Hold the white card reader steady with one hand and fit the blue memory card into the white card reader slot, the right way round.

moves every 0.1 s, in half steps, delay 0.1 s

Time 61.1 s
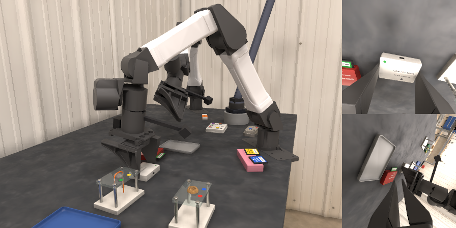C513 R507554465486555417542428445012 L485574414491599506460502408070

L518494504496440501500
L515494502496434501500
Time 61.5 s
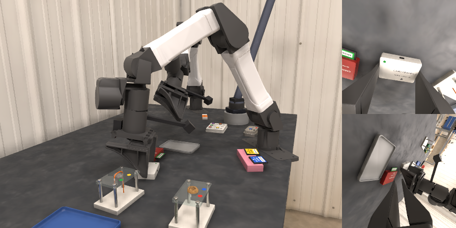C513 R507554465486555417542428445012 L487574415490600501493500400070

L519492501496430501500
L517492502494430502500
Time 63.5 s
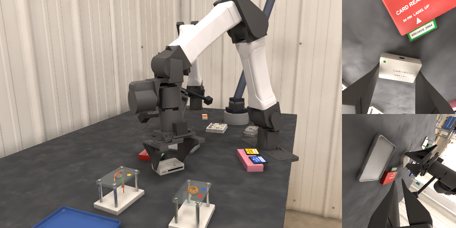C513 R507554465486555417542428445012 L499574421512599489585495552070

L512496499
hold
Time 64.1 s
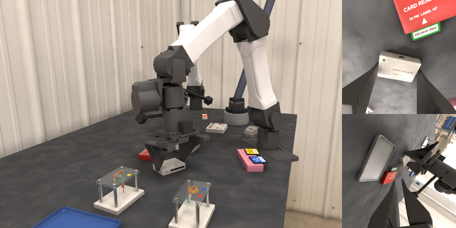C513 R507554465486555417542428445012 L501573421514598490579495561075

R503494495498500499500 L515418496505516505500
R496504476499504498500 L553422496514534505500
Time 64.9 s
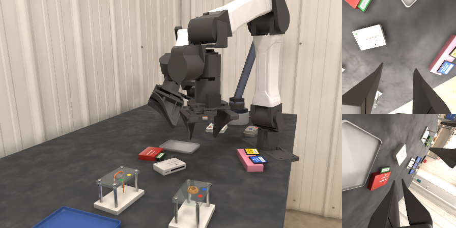C513 R501555448478553418537427443012 L523553419504600502599496513055

R486536433502514499500 L598484509510566522500
R490532449502510499500 L592488511506566523500
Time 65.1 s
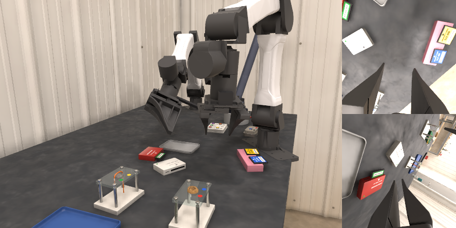C513 R498557440474553419534427441012 L532552419499600506600502491055

R492526461502508499500 L586492512502566524500
R496520476 L580494514498566525500
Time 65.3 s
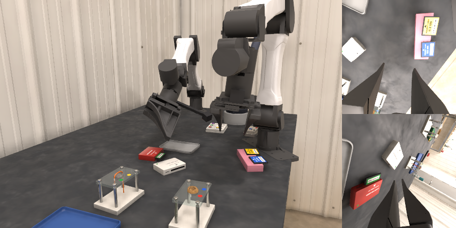C513 R497559435472553420532426440012 L541550420493599508595509471055

L574496515495564528500
R503514497 L566500515491562527500
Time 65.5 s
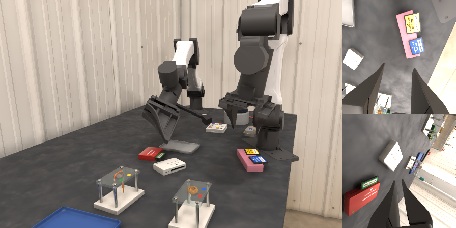C513 R496560432470552420531426440012 L548550420487599509586516451055

L560504515487562528500
L552508515483562527500
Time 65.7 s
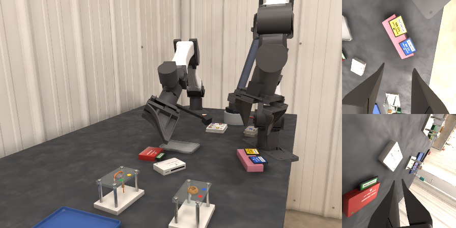C513 R496560432470552420531426440012 L555550421480598509572521434055

L545512515478562527500
L535512513473560524500
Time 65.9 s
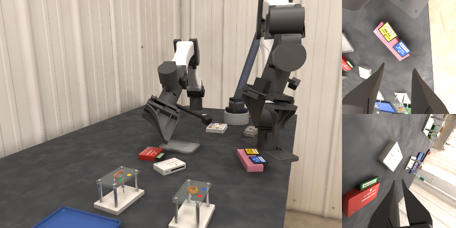C513 R496560432470552420531426440012 L560550422473596508555522420055

L526512512471556522500
L517512510472548520500
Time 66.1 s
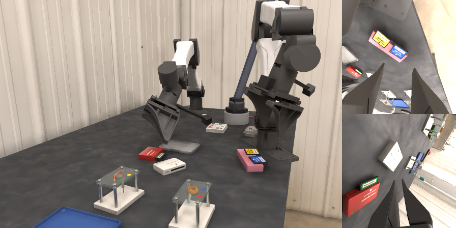C513 R496560432470552420531426440012 L563551422468594505537517409055

L513510509477540514500
L508508508482530511500
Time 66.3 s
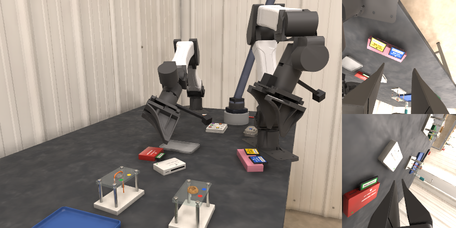C513 R496560432470552420531426440012 L565552422462593501521509403055

L506506507488522507500
L502506506
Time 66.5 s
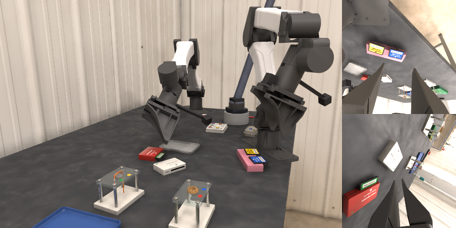C513 R496560432470552420531426440012 L566553423459591499510503401055

L500504506499506504500
hold
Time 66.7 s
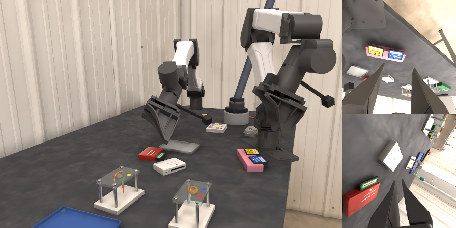C513 R496560432470552420531426440012 L567553422458591498505500400055

hold
R502526493501506498500 L489518505502500499500
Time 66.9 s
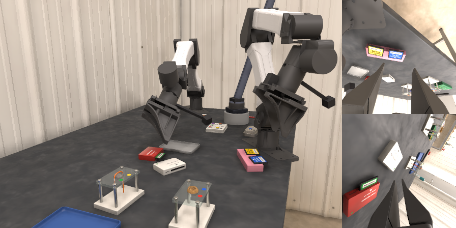C513 R496560432470552420531426440012 L567553423458591498505500400055

R501536487499510498500 L480536503504500499500
R502540485499510498500 L469558506508498498500
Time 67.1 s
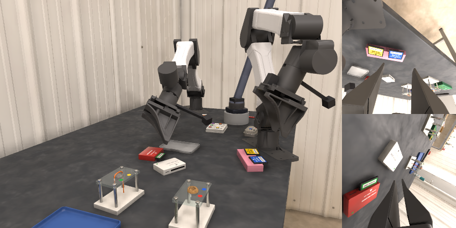C513 R496561432469553421530426439012 L566554423458591498505500400055

R503534487499508498500 L461570510510498497500
R501520489499506498500 L466570511
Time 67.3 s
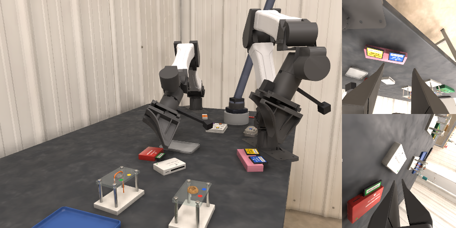C513 R496564431467553422528426438012 L564558423458591499505501400055

R500510492 L480558510506498498500
L493546506
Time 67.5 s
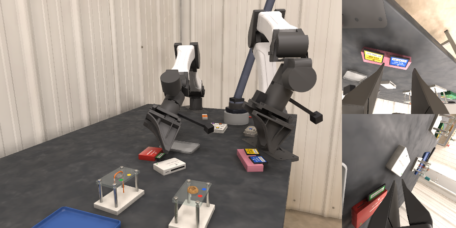C513 R497566430466554423527427437012 L560565424459591502505504400055

L500536506
L502524506
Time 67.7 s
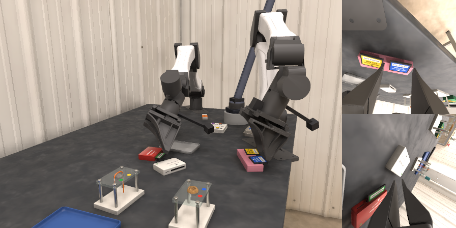C513 R497566430466554423526426438012 L559569424458591502505505400055

hold
hold
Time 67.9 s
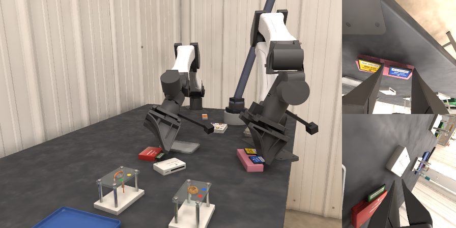C513 R497566430466554423526426438012 L559571424458591502505505400055

hold
L501506504502498499476
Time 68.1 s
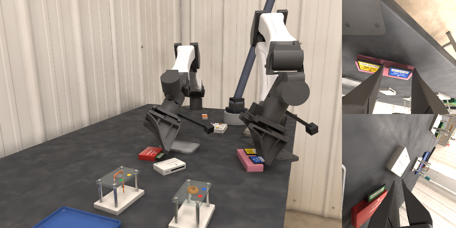C513 R497566430466554423526426438012 L559571424458591502505505400055

hold
hold
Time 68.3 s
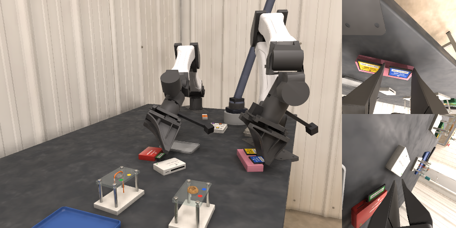C513 R497566430466554423526426438012 L559571424458591502505504400043

hold
R501514489
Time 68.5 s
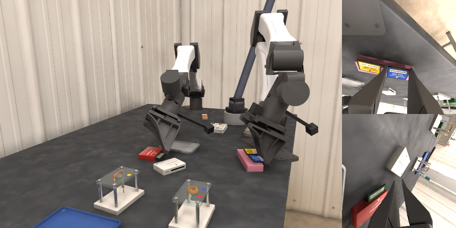C513 R497566430466554423526426438012 L559571424458591502505504400042

R502528483500502500500
R503534481502502499500 L501488502502500499500
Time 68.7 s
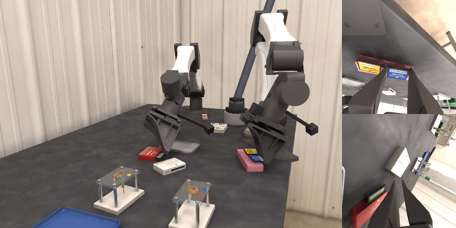C513 R497567430466554423526426438012 L559571424458591502505504400042

R504528482 L501460498498500501500
R503524489 L487430481498512499500
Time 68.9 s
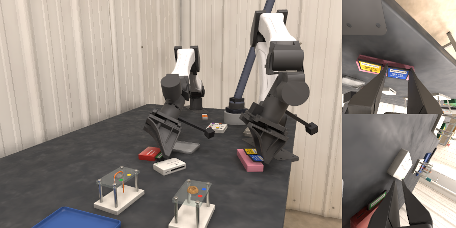C513 R497570428466554423526427437012 L559570425459591503506506400042

R501532496504500499500 L466414457496532499500
R503548505508500498500 L439420444498552499500
